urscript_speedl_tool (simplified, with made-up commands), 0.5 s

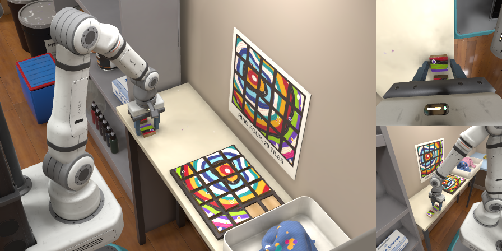R -142 1238 1335, -2 100 5, -89 0 -45, 56. Camera 2057, 0 68 74, 100 0 0

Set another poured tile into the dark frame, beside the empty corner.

speedl(in_tool([0.000, 0.000, 0.000, 0.00, 0.00, 0.00]), a=5)
rq_move(174)
